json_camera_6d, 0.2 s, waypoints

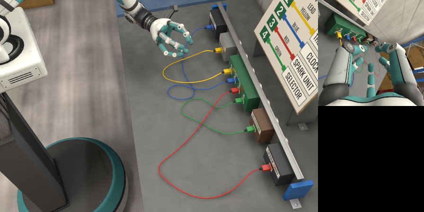R 93 -220 1190, 74 59 -32, -67 61 -43, 45, tips 0 -30 147, 29 -9 147, 18 24 147, -18 25 147, -29 -9 147. Base. Camera 1016, -7 -60 -80
{"arm": {"position": [0.093, -0.220, 1.190], "rotation": [0.056, -0.537, -0.842, -0.667, 0.608, -0.432], "gripper": 0.045, "thumb": [0.000, -0.030, 0.147], "index": [0.029, -0.009, 0.147], "middle": [0.018, 0.024, 0.147], "ring": [-0.018, 0.025, 0.147], "little": [-0.029, -0.009, 0.147]}, "base": [0.000, 0.000, 0.000]}

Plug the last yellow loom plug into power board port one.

{"done": true}
